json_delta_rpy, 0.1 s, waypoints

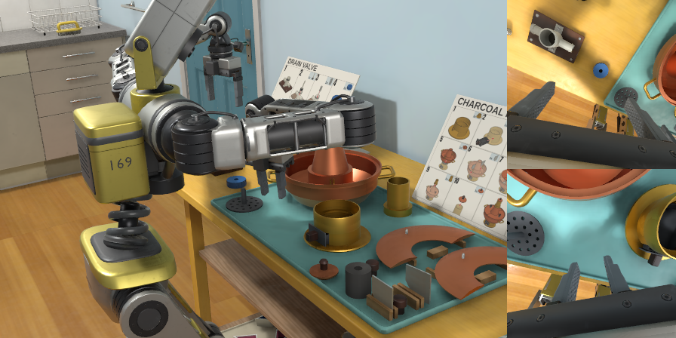R 304 10 102, 11 6 -99, 51 -86 1, 39. L 337 370 248, 0 0 -100, 31 -95 0, 110. Base. Camera -314 -1312 712, 37 86 -35, 91 -42 -6

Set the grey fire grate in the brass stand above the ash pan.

{"right": {"position": {"x": -7.9, "y": 70.7, "z": 3.0}, "rotation": {"roll": 1.7, "pitch": -2.6, "yaw": 12.2}}, "left": {"position": {"x": 0.2, "y": -0.7, "z": 0.6}, "rotation": {"roll": -0.1, "pitch": 0.0, "yaw": 0.0}}, "base": {"forward": -0.2, "left": -0.4, "turn_left": 0.0}}
